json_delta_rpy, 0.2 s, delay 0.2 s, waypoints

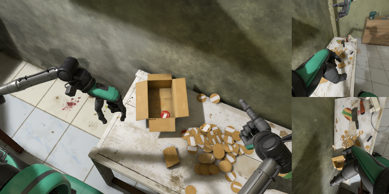R 528 -557 1091, 67 68 -29, 7 -45 -89, 72, tips 15 -12 123, 15 106 124, 6 44 74, -10 40 66, -21 39 60. L 383 -176 971, -40 -33 -85, -55 83 -7, 28, tips 15 -17 124, 15 -76 125, 6 -44 74, -10 -40 66, -22 -39 60. Camera 75 -478 1868, 42 24 -88, 45 -89 -2

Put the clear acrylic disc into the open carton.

{"right": {"position": {"x": -0.4, "y": 0.2, "z": 0.0}, "rotation": {"roll": -0.2, "pitch": -0.1, "yaw": 0.1}, "thumb": {"thumb_x": -0.2, "thumb_y": 0.3, "thumb_z": 0.1}, "index": {"index_x": 0.3, "index_y": 0.1, "index_z": 0.5}, "middle": {"middle_x": 0.0, "middle_y": 0.0, "middle_z": -0.1}, "ring": {"ring_x": 0.0, "ring_y": 0.0, "ring_z": -0.2}, "little": {"little_x": 0.2, "little_y": 0.0, "little_z": 0.0}}, "left": {"position": {"x": -18.8, "y": -32.0, "z": -2.3}, "rotation": {"roll": 4.0, "pitch": -0.9, "yaw": -8.4}, "grip": 0.28, "thumb": {"thumb_x": 0.0, "thumb_y": -0.9, "thumb_z": 0.2}, "middle": {"middle_x": 0.0, "middle_y": -0.1, "middle_z": 0.4}, "ring": {"ring_x": -0.1, "ring_y": 0.0, "ring_z": 0.1}, "little": {"little_x": 0.2, "little_y": 0.0, "little_z": 0.1}}}
